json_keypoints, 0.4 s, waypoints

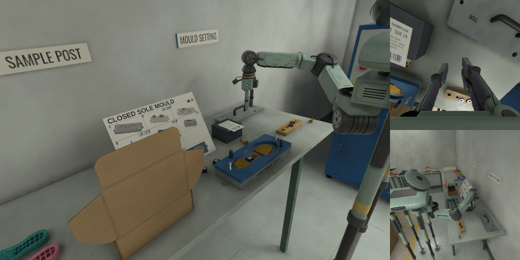R 703 17 135, 0 1 -100, 42 -91 -1, 30. Base. Camera 26 880 531, 73 -53 -44, -62 -78 -9
{"arm": {"points": [702.8, 16.2, 255.0, 692.0, 39.9, 135.2, 713.0, -5.3, 134.7]}, "base": [0.0, 0.0, 0.000]}

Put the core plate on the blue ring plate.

{"arm": {"points": [746.4, -15.9, 250.1, 751.1, 8.9, 130.2, 742.4, -40.2, 130.1]}, "base": [0.0, -0.5, 0.000]}
